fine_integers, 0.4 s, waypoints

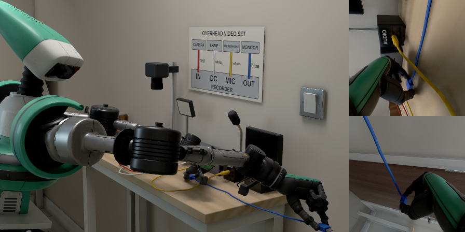R 589 -562 892, 0 -75 -66, 100 -2 2, 8, tips 14 30 124, 16 61 126, 6 45 63, -11 43 56, -22 42 51. L 583 -31 872, 1 74 -67, -100 0 -1, 14, tips 13 -26 124, 15 -67 126, 7 -43 74, -10 -40 66, -22 -39 60. Base. Camera -298 -1301 1351, 53 83 -18, 84 -54 0
58902,-56198,89193,17387,16905,-7666,828,1443,2987,12406,1588,6091,12551,643,4538,6277,-1059,4262,5628,-2207,4212,5097,58289,-3129,87155,-17251,17171,7565,1431,1339,-2609,12442,1460,-6740,12552,667,-4339,7363,-993,-4006,6579,-2161,-3902,6002,0,0,0

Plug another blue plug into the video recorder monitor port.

58935,-56198,89208,17386,16904,-7668,0,1542,4023,12133,1693,5090,12253,638,4544,6274,-1077,4270,5609,-2164,4223,5103,58351,-3136,87097,-17256,17192,7568,593,1532,-3083,12443,1574,-6057,12523,662,-4365,7348,-995,-4008,6561,-2143,-3904,6012,-3,-1,0
